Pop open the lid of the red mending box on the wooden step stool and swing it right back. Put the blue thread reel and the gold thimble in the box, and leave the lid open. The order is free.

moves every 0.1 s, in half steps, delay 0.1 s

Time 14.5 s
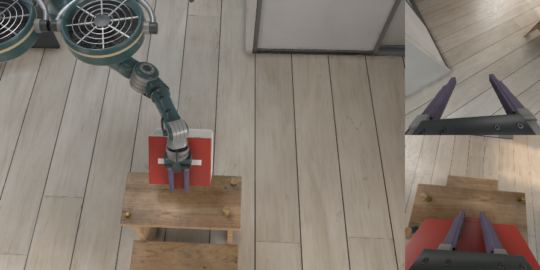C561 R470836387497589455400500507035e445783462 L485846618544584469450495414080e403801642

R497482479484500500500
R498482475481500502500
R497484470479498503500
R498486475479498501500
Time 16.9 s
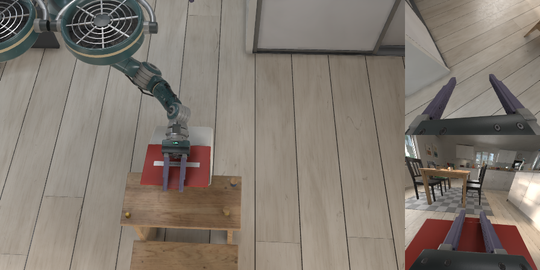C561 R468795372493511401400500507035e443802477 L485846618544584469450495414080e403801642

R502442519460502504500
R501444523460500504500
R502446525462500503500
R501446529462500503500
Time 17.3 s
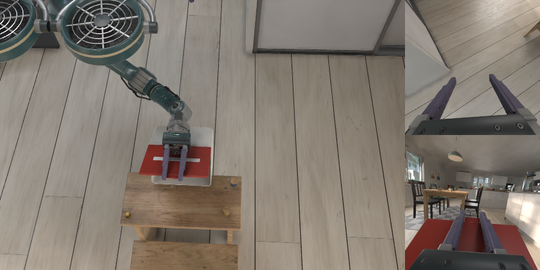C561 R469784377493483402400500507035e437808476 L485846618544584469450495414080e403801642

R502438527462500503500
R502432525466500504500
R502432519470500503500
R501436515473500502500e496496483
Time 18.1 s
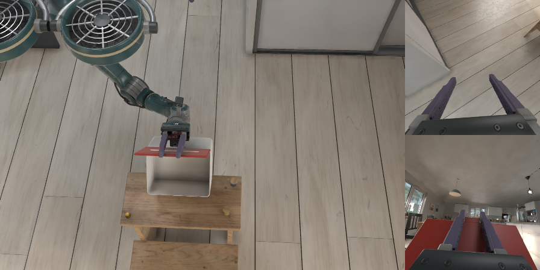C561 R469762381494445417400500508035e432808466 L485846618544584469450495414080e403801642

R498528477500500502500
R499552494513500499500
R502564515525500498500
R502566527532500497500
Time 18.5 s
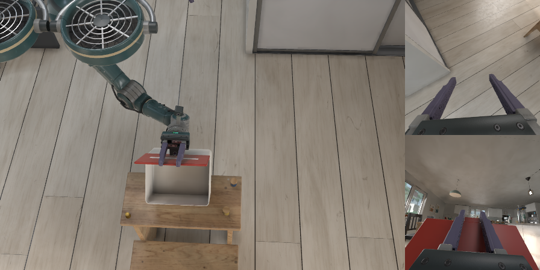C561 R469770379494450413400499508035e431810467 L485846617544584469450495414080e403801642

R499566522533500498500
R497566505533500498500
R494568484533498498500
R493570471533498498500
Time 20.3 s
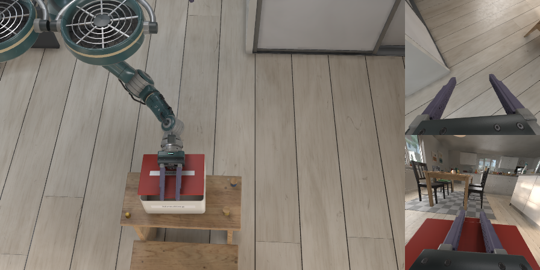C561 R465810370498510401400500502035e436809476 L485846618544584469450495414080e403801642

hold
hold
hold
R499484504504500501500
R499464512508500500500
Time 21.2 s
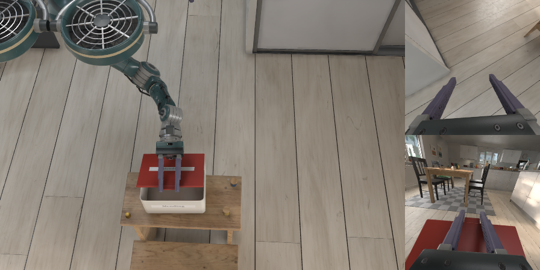C561 R465799375498521402400500502036e445801483 L485846618544584469450495414080e403801642

R500450541515502499500
R500466533510502500500
R500482518506500501500
hold
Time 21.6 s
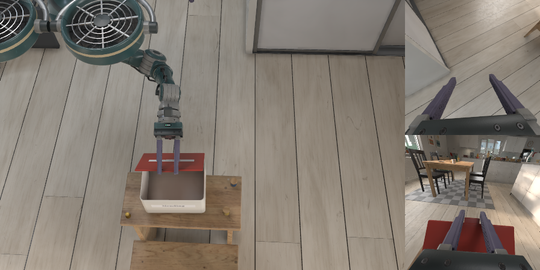C561 R465789383498530405400500502036e449794488 L485846618544584469450495414080e403801642

R500500500
hold
hold
hold
R500500500500500500490
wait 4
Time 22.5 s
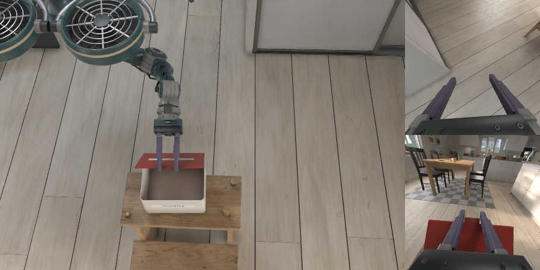C561 R465789383498531405400500502036e449794488 L485846618544584469450495414080e403801642

hold
hold
R500494508494500501500e499504514
R500486518484500500500
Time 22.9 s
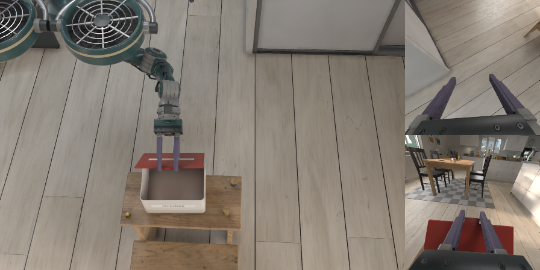C561 R465788384498529404400500502035e449795488 L485846618544584469450495414080e403801642

R501478531475500500500
R501474539469502501500
R501474546467500502500
R501476548465500502500
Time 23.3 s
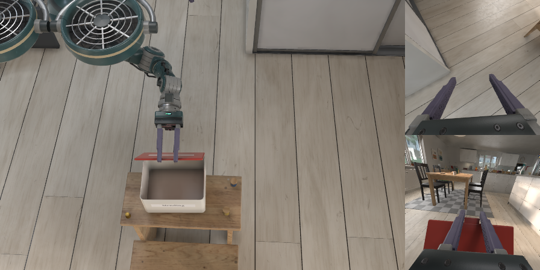C561 R465784391497509400400500503035e445802496 L485846618544584469450495414080e403801642

R501478548465500502500e451560515
R500482549465500502500
R500484549465500502500
R502488552465500500500
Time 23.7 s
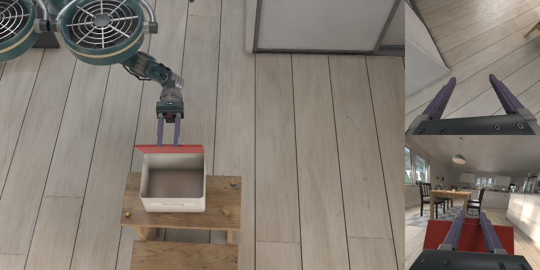C561 R465779402497484401400499503035e434814499 L485846618544584469450495414080e403801642

R502492552465500500500
R500496551465500500500
R500498551465500502500
R500502551465502502500
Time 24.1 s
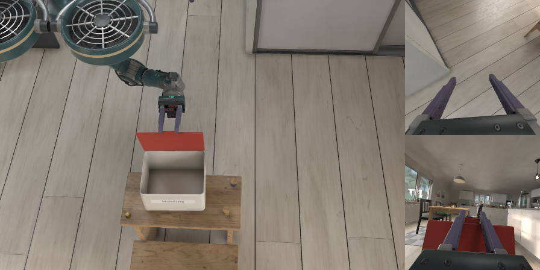C561 R466778413498460408400500502035e424821497 L485846618544584469450495414080e403801642

R500506551465502502500
R500508549467500500500
R499510545471500501500 L500500500
R499510539475500500500
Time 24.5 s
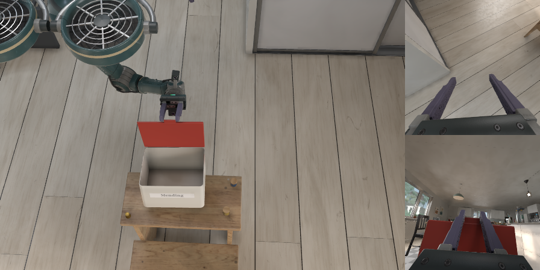C561 R466779423498440420400499503035e417825492 L485846618544584469450495414080e403801642

R499512531479500501500
R500512527479500501500
R500510525482500500500
R501508521486500499500
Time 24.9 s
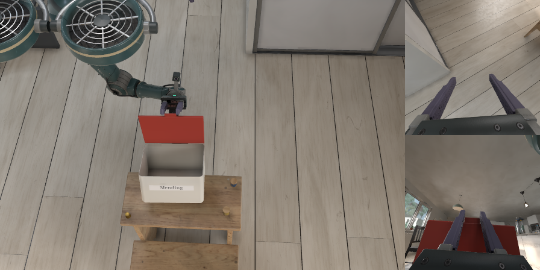C561 R466781429499428430400499502035e414826489 L485846618544584469450495414080e403801642

R499504512492500500500
R499500504496500499500
hold
R500500500
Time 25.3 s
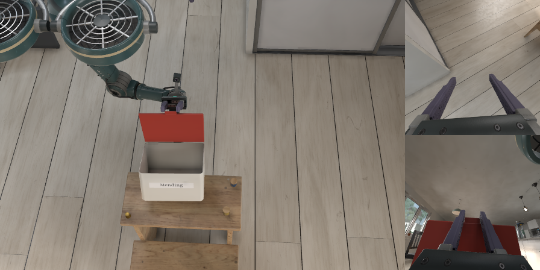C561 R466782431499426433400499503034e414826488 L485846618544584469450495414080e403801642

R499500498
R498496481506500499500
R497494462515500498500
R497490446521502497500
R495490435525500498500
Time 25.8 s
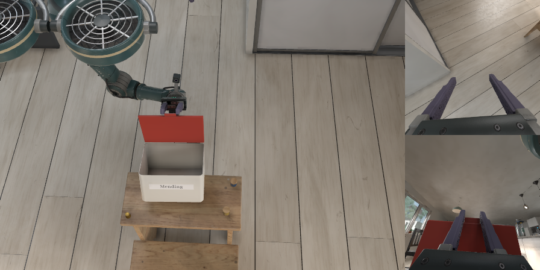C561 R466781426498431428400500503034e415825488 L485846618544584469450495414080e403801642

R494492431527500498500
R494494433525500498500
R495494435525500498500
R495494437523500498500
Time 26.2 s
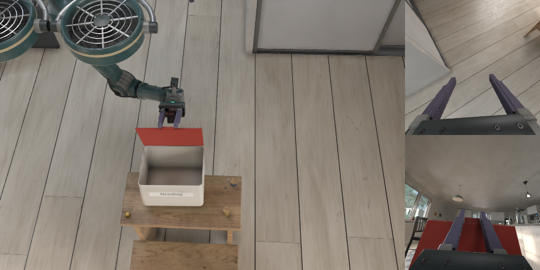C561 R465779412497445417400500503034e419823487 L485846618544584469450495414080e403801642

R495494443519500498500
R496492448515500498500
R497494452511500499500
R498500458508500500500
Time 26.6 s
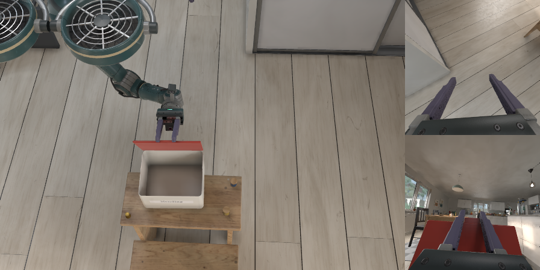C561 R464778400496456410400502503034e424821485 L485846618544584469450495414080e403801642

R497508468
R498514481
R498512491502500500500
hold
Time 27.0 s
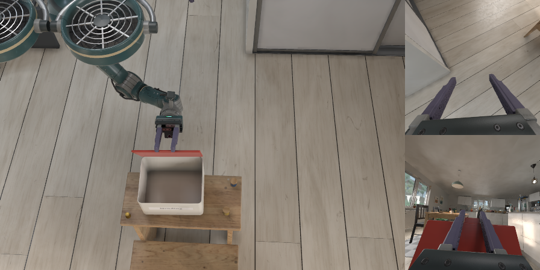C561 R464779394497458409400501503034e424820482 L485846618544584469450495414080e403801642

hold
R500500500500500498500
hold
hold
R502502500
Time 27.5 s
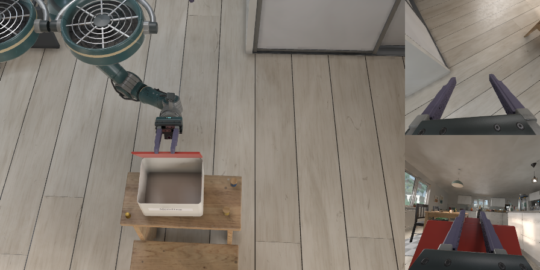C561 R463780394496459409400502503034e424820483 L485846618544584469450495414080e403801642

R502504500500500500510
R500504500
hold
hold
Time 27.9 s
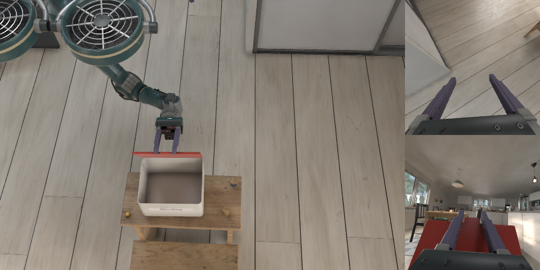C561 R464780394496459409400501503044e424820483 L485846618544584469450495414080e403801642

R500500500
R500500498506500499500
R500500498512500501500
R500502498520500501500
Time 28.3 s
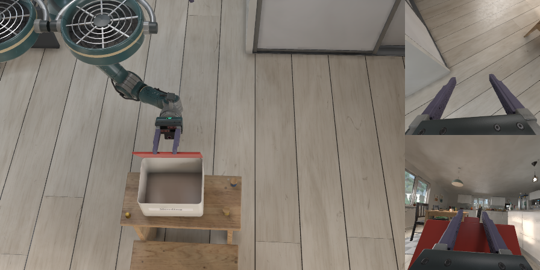C561 R464780394496463407400501503044e426820484 L485846617544584469450495414080e403801642

R499504496526502502500e541476541
R499504496529502501500
R499504496531502499500
R499504496531500499500
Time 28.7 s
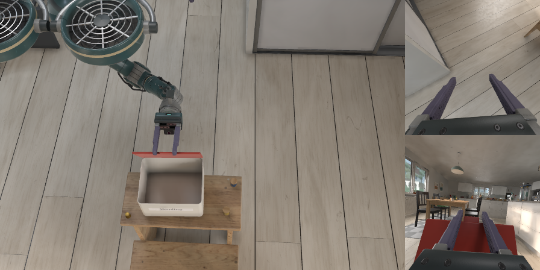C561 R463781393495482402400500505044e434814492 L485846618544584469450495414080e403801642

R501504496529500501500
R500504498523500499500
R500502500516500500500
hold
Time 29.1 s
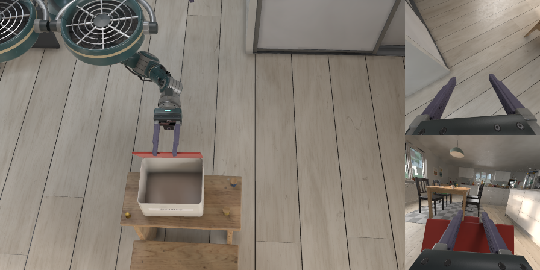C561 R463782393496499400400500504044e441807496 L485846618544584469450495414080e403801642

hold
hold
R500504500
R500506498500500500460
R500504500500500500460
